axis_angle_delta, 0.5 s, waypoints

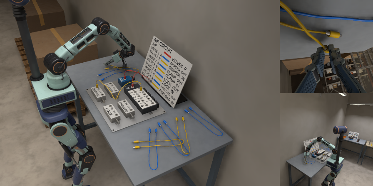R 478 305 36, -40 66 -64, -86 -52 0, 13. Base. Camera -188 -1448 1161, 38 70 -61, 88 -48 1

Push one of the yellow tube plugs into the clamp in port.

position: -3.5 -6.2 10.3; rotation: -0.88 -0.48 0.03 5.2; gripper: 0.0
base: 0.0 0.0 0.0
